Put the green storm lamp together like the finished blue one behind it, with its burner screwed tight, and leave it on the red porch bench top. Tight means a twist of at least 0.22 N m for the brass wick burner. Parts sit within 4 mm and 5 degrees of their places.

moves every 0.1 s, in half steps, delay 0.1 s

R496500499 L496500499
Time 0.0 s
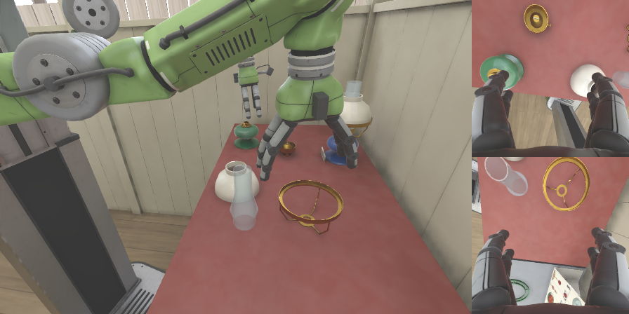C529 R527551335507599508600493506126t518426647i518574647m482574647r482426647e448511326 L511566454511599490502490401126t518574647i518426647m482426647r482574647e440532427

Rt500498499i500503499m500503499r500497499
Rt500490495i500510495m500510495r500490495
Rt500481488i500520489m500520489r500480489 L498502498
Rt500476483i500524484m500524484r500476484
Rt500481485i500520486m500520486r500480486
Rt500491491
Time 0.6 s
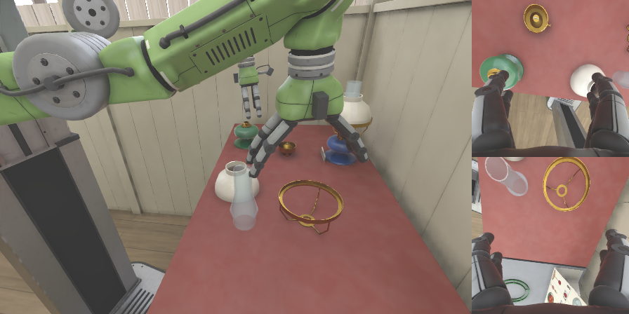C529 R527551335507599508600493506126t518402630i518597633m482597633r482403633e448511326 L511566454510599490502490401126t518574647i518426647m482426647r482574647e440532427

hold
Rt500500499
hold
R496496497 L496494499
R496482497e502476500 L496480499e504476501
R496466499e504460501 L498466500e504462501
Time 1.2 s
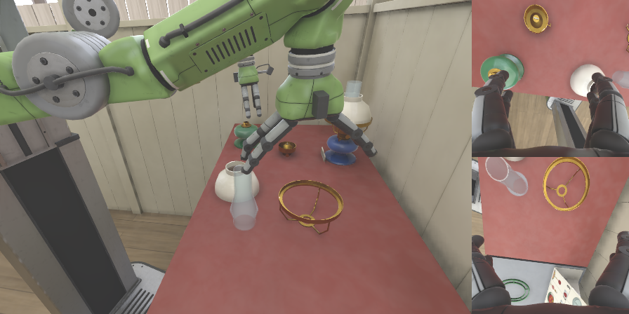C529 R527549335507599508600493506126t518399627i518602629m482602629r482398629e448509326 L511564454510599490502490401126t518574647i518426647m482426647r482574647e440530427

R496458499e504452501 L498460500e504456501
R496464499e504456501 L496464499e502458500
R496474499e502464500 L496476499e502468500
hold
L498500498
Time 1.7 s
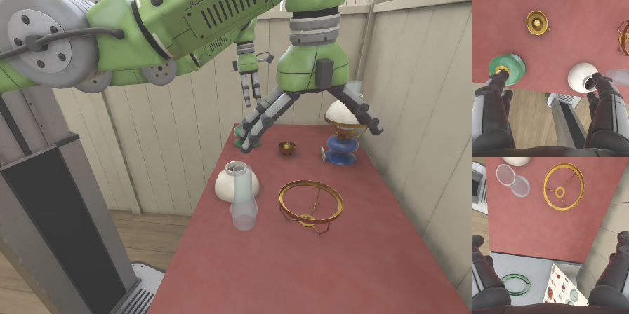C529 R526541335507599508600493506126t518399627i518602629m482602629r482398629e448501326 L511556455511599490502490401126t518574647i518426647m482426647r482574647e440522428

hold
hold
hold
R487504490498488498500t500501500i500499500m500499500r500501500 L495492493501498496500t500496500i500504500m500504500r500496500
R478510476497472495500 L494482485503498492500t500490500i500510500m500510500r500490500
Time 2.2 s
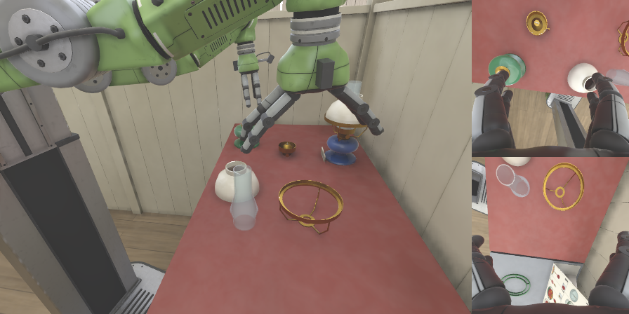C529 R526541334507599508599492510126t518400627i518602629m482602629r482398629e447502326 L511555454512599490502490401126t518573647i518427647m482427647r482573647e439522427

R462518457493450495500e489504492 L495468471506496489500t500488500i500512500m500512500r500488500e488508486
R447526443489432494500e484496489 L495452457507492483500t500490500i500511500m500511500r500489500e485514481
R438532435489420492500t500499500 L495442446508492479500t500493500i500511500m500511500r500489500e478510476
R434532430487414492500 L496436441508490475500t500495500i500511500m500511500r500489500
R437534429485412495500 L496436437508490475500t500495500i500511500m500511500r500489500
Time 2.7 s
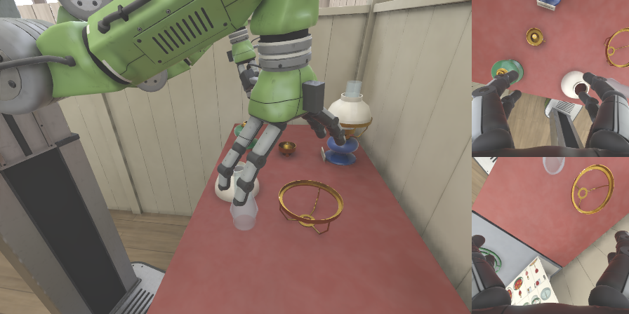C529 R513548319510599504572490569126t518400627i518599630m482599630r482401630e432509320 L511541442529596499508496400097t518558647i518445647m482445647r482555647e433526421

R439534429484412497500 L496438439508492475500t500494500i500504500m500504500r500496500
R438536431484412497500 L497452447506492479500t500493500i500504500m500504500r500496500
R438536431482412499500 L497468455503494484500t500492500i500504500m500504500r500496500
R438534431482412501500 L499488469502496490500t500501500
R438534431482412501500 L499504484501498494500t500496500i500513499m500513499r500487499
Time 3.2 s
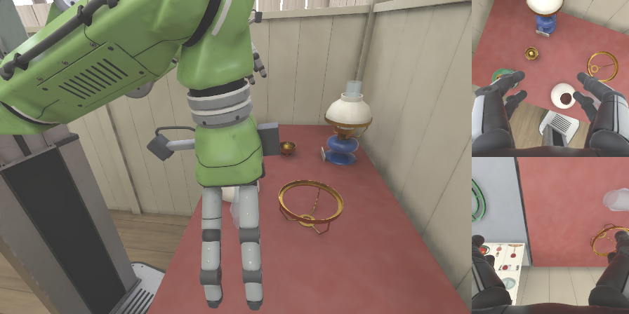C529 R496557300512599498495502600126t518400627i518599630m482599630r482401630e415515315 L511529429546589507514500401080t518549647i518453647m482453647r482547647e428528416

R438536431482412501500 L497508493501500496500t500499500i500501500m500501500r500499500
R438536431481414503500 L496504497500500498500i500502500m500502500r500498500
R438536431481414503500 Lt500498499i500495500m500495500r500505500e514506502
R441536429481414503500 L498502500t500498500
R440538431481414505500
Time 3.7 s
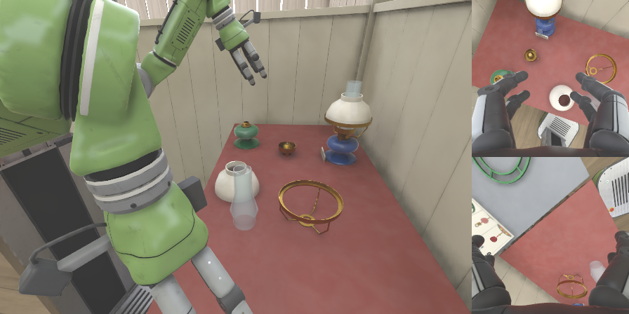C529 R480566280515599493423516562126t518400627i518599630m482599630r482401630e400521312 L511530428547588507515500401075t518546646i518455647m482455647r482545647e429531416

R440538433479414507500
R438538433479412507500
R438538433478412509500
R440538433478414509500
R442540434478416509500
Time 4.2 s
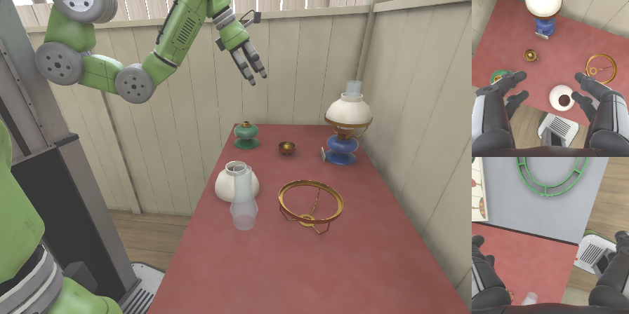C529 R464576262517598488403515481126t518400627i518599630m482599630r482401630e389526312 L511530428547588507515500401075t518546647i518454646m482454646r482546646e429531416

R445542438478418511500
R450542445480426511500
R466534462485446508500
R479526478489466504500
R489514492494482501500
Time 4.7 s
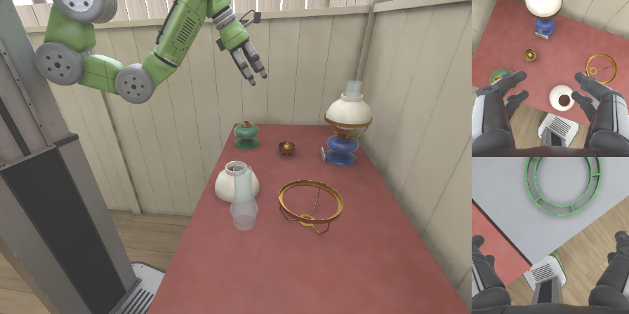C529 R453586249519597483430501428126t518400627i518599630m482599630r482401630e385528311 L511530428547588507515500401075t518546647i518454646m482454646r482546646e429531416

hold
hold
hold
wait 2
R498502500
L498504502
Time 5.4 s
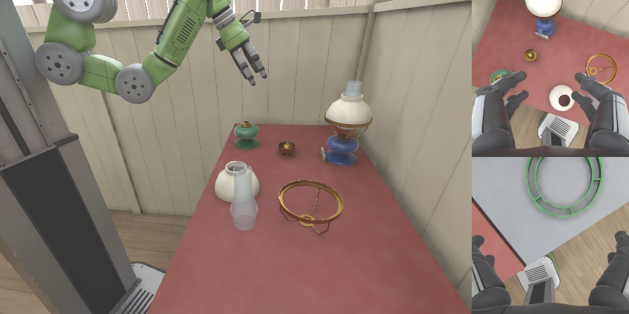C529 R453586248519597483432500427126t518400627i518599630m482599630r482401630e384528312 L511530428547588507515500401075t518546647i518454646m482454646r482546646e429531416

hold
R498502502
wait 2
B501501503
B503505511
B506511524
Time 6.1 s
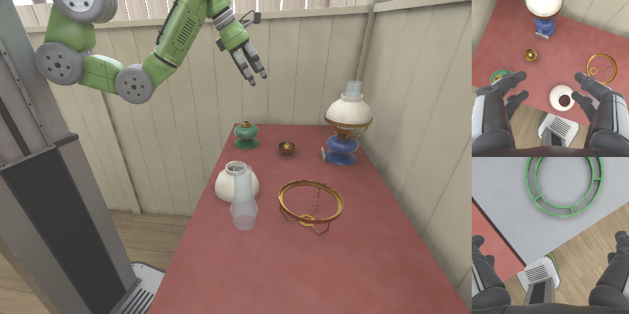C529 R454586249519597483433501426126t518400627i518599630m482599630r482401630e386529313 L511530429547588507516500401075t518546647i518454646m482454646r482546646e429531417

B509517536
B511522547
B513526556
B515530564
B516533570
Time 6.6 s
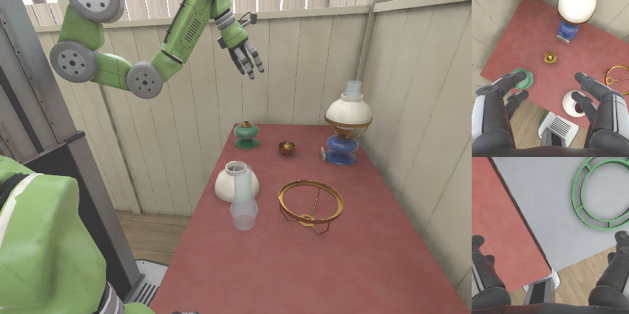C529 R484587273522597487446501416126t518400627i518599630m482599630r482401630e408528325 L510530460545588515532500405075t518546647i518454646m482454646r482546646e431531436

B516535574
B517535575
B517535574
B516534572
L496502499 B515531567
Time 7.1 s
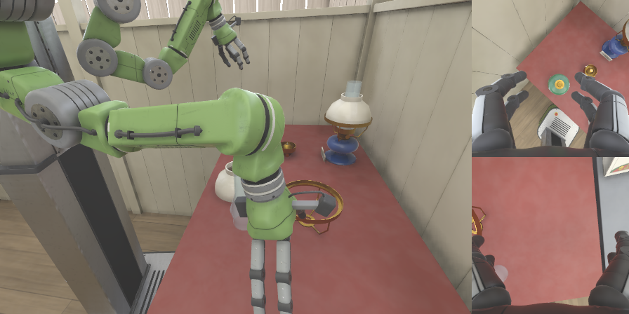C529 R523587323525597493472500404126t518400627i518599630m482599630r482401630e436528352 L496530510539588527557500418075t518546647i518454646m482454646r482546646e426531464

R496500497500500500500 B514528561
B512524552
B510519541
B507514530
B504508518
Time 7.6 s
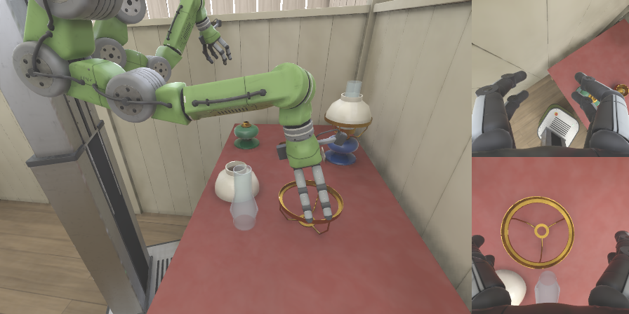C529 R542586364525597498492500400126t518400627i518599630m482599630r482401630e449528373 L477531542533588534572500431075t518546647i518454646m482454646r482546646e419531481

hold
hold
R499504496
hold
hold
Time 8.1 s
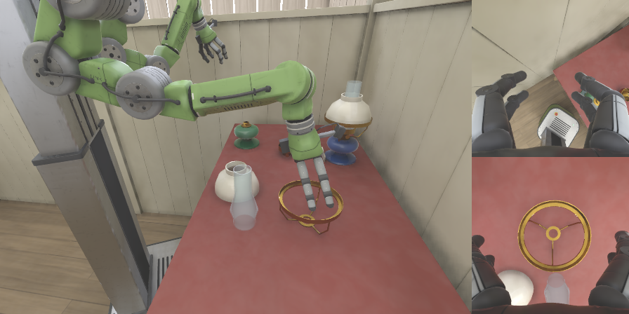C529 R543587367525597499494500400126t518400627i518599630m482599630r482401630e450528374 L475530544532588535574500433075t518546647i518454646m482454646r482546646e419531482

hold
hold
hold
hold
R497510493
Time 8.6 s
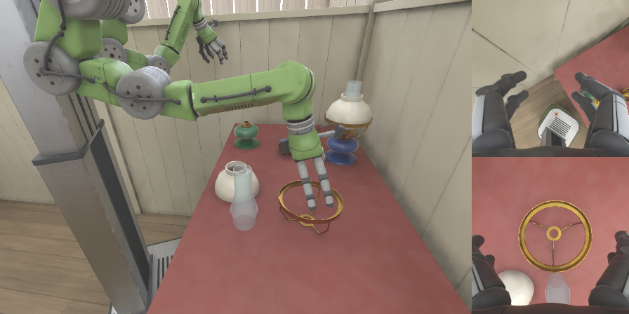C529 R543586368525597499494500400126t518400627i518599630m482599630r482401630e450528374 L475530544532588535574500433075t518546647i518454646m482454646r482546646e419531482

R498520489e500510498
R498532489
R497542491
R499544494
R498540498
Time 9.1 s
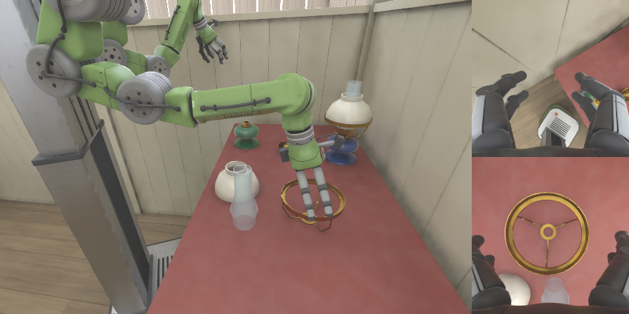C529 R543594366525597499494500400126t518400627i518599630m482599630r482401630e450532374 L475530544532588535574500433075t518546647i518454646m482454646r482546646e419532482

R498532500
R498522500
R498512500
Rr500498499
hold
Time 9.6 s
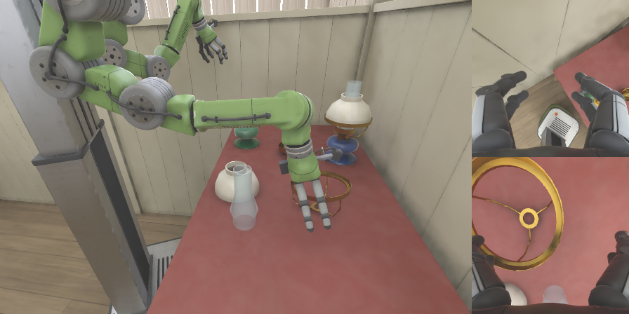C529 R543600366525597499494500400126t518400627i518599630m482599630r482400630e450534374 L475530544532588535574500433075t518546647i518454646m482454646r482546646e419532482

hold
R498494500
R498488500
R500486500r500501500
R500486500
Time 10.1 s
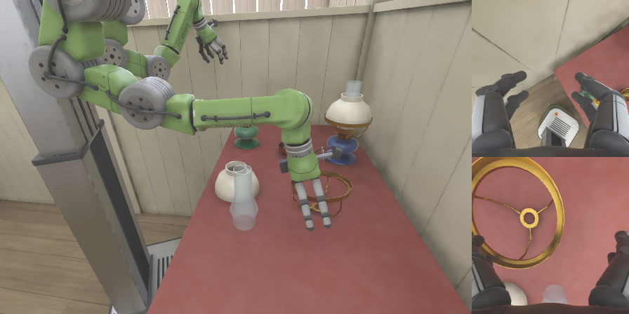C529 R542598366525597499494500400126t518400627i518599630m482599630r482398629e450534374 L475530544532588535574500433075t518546647i518454646m482454646r482546646e419532482

R498484500
R498482498
R500474500
R503468505r500498499
R517470519500496500500
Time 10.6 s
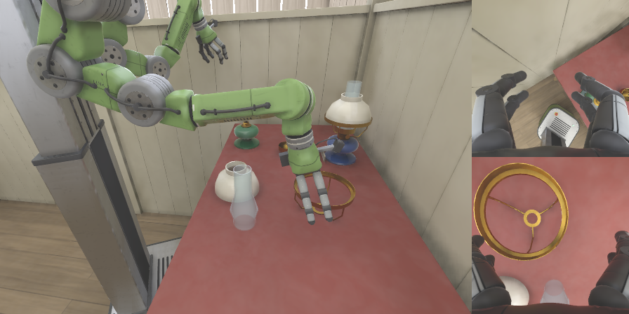C529 R543592366526597499494500400126t518400627i518599630m482599630r482401631e450531374 L475530544532588535574500433075t518546647i518454646m482454646r482546646e419532482

R533476532500492500500
R544484542500490500500
R546490542500490500500
R533494534500494500500
R519494521500496500500
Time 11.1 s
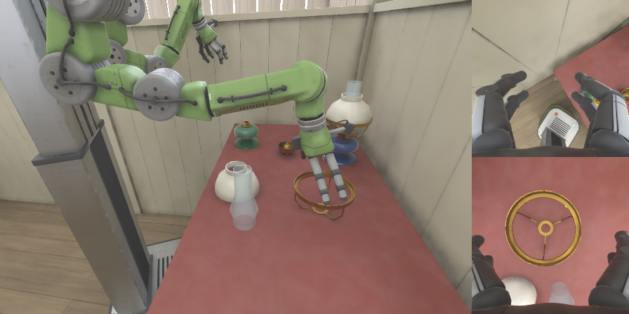C529 R553587376525597500501500400126t518400627i518599630m482599630r482399629e461529375 L475530544532588535574500433075t518546647i518454646m482454646r482546646e419532482

R509496510
hold
hold
hold
R498512498e500492500
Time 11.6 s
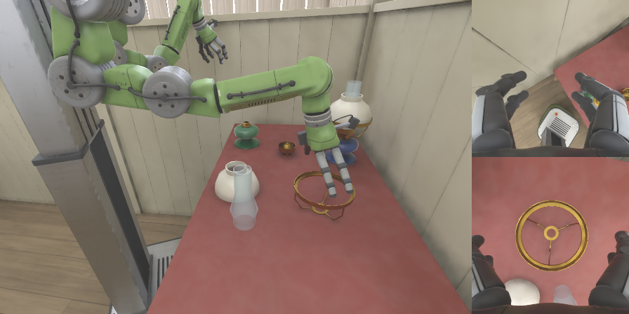C529 R555586378525597500502500400126t518400627i518599630m482599630r482399629e462529376 L475530544532588535574500433075t518546647i518454646m482454646r482546646e419532482

R498522498
R498536498
R498544498
R498544498
R500538500
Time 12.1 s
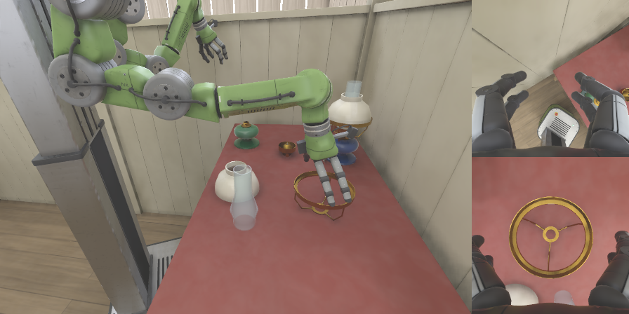C529 R555594377525597500502500400126t518400627i518599630m482599630r482399629e462531376 L475530544532588535574500433075t518546647i518454646m482454646r482546646e419531482

R500530500
R498522500
R498512500
R498504500
hold
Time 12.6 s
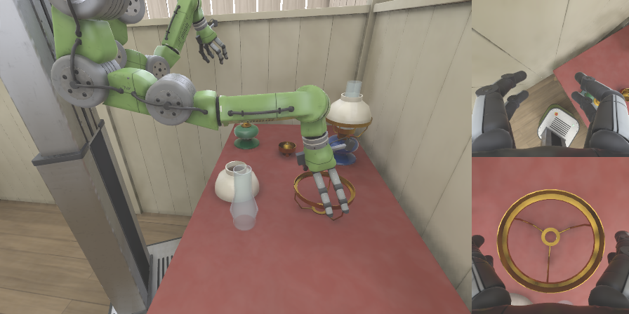C529 R555600377525597500502500400126t518400627i518599630m482599630r482399629e463533376 L475530544532588535574500433075t518546647i518454646m482454646r482546646e419531482

hold
Rt500503503i500497502m500497502r500502501
Rt500509508i500491506m500491506r500509505
Rt500512510i500487508m500487508r500512507
Rt500512510i500488508m500488508r500512508
Rt500513509i500490506m500490506r500512508
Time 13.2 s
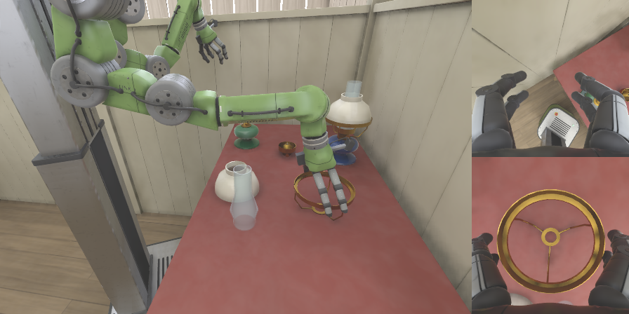C529 R555600377525597500502500400126t518411637i518588638m482588638r482409636e462533376 L475530544532588535574500433075t518546647i518454646m482454646r482546646e419531482

Rt500505504m500497502r500508506
Rt500501500i500499501r500502501
Rt500506502i500490505m500489505r500509504
Rt500512505i500480508m500479509r500518507
Rt500517506i500473509m500472510r500525509
R498500500t500516506i500474509m500474509
R498490500r500522508
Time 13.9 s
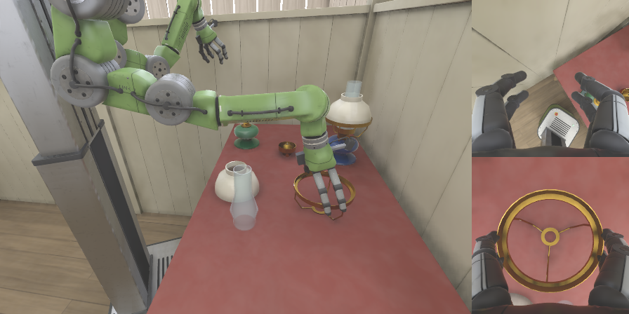C529 R555600377525597500502500400126t519416640i518584640m482583640r482416640e462533376 L475530544532588535574500433075t518546647i518454646m482454646r482546646e419531482

R497478504500498500500m500476508
R491462519500492500500
R482450538500486500500
R472448558500482502500
R465454575500480502500
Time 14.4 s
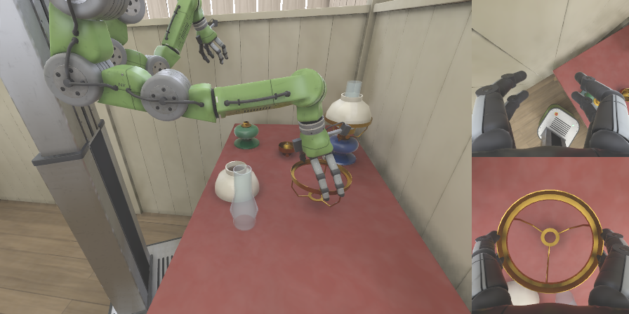C529 R552589385525597502511499401126t519416640i518584640m482583640r482416639e459530377 L475530544532588535574500433075t518546647i518454646m482454646r482546646e419531482

R464460583500478502500
R464464585499478504500
R462468585499478504500
R461470587502478502500
R459472587502478502500
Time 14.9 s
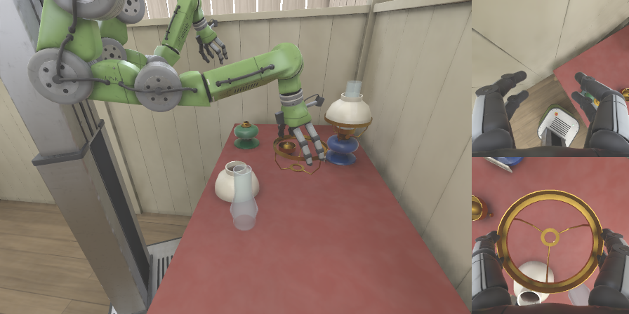C529 R542579409522597506531499405126t519416640i518584640m482583640r482416639e454526381 L475530544532588535574500433075t518546647i518454646m482454646r482546646e419531482

R461474587502478502500
R461476587502478502500
R461476589502476500500
R461478589502478500500
R459480589502478502500
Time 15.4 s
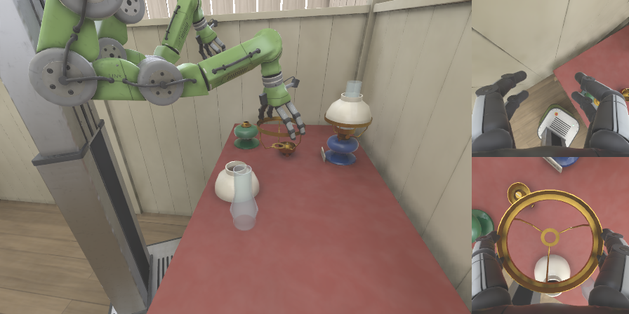C529 R531572433520597511551499414126t519416640i518584640m482583640r482416639e453525387 L475530544532588535574500433075t518546647i518454646m482454646r482546646e419531482

R459480587502478500500t499516506m501477508
R461482587502478500500
R459484587502478500500
R459484589502478500500
R459486589502478500500
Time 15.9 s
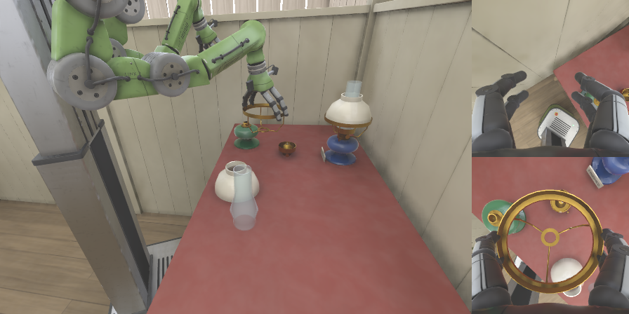C529 R520567458517597515568499426126t519416640i518584640m482583640r482416639e455522396 L475530544532588535574500433075t518546647i518454646m482454646r482546646e419531482

R459490589502478498500
R461494589504478499500
R461496587504478499500
R462504581504480499500
R466514569504482499500
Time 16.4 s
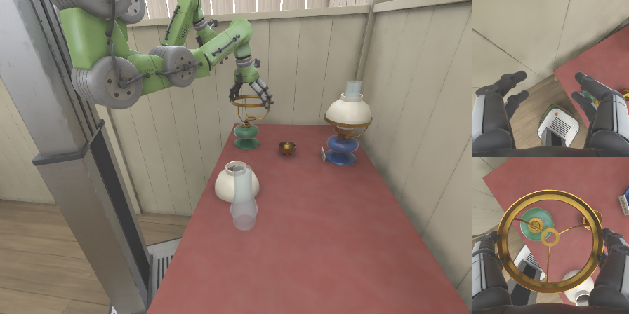C529 R509566483515597519581499442126t519416640i518584640m482583640r482416639e457520409 L475530544532588535574500433075t518546647i518454646m482454646r482546646e419531482

R478520545502486498500
R488520522502492498500
R497514506i501476508m501477508r501521508
R498506498502498500500i501476508m501477508r501521508
Ri501476508m501477508r501520508
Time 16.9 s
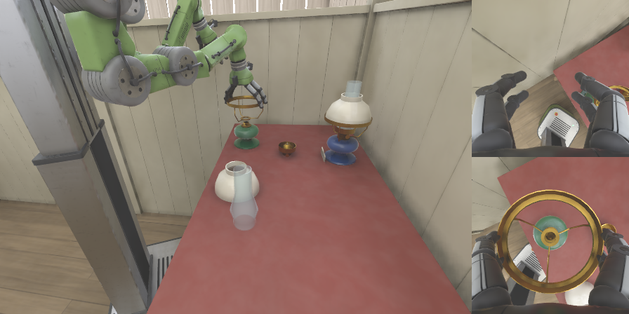C529 R506570490514597521585499448126t519416640i518583640m482583640r482416639e457521412 L475530544532588535574500433075t518546647i518454646m482454646r482546646e419531482

R500500498502500500500t498517506i501476508m501477508r501521508
hold
R498502498
R499510496502500498500
R501516494
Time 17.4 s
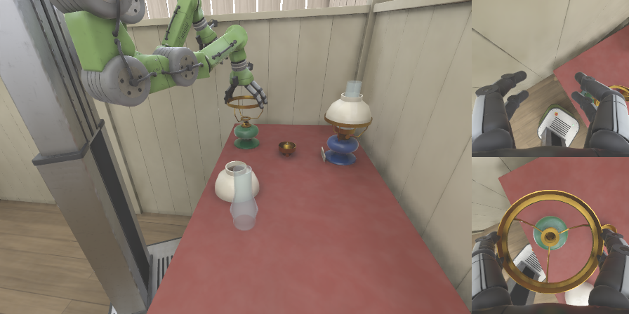C529 R507570490514597522585500448126t518416640i518583640m482583640r482416639e457522412 L475530545532588535574500433075t518546647i518454646m482454646r482546646e419531482

R501520494502500498500
R501522496
R498520498
R498516500
R498516498
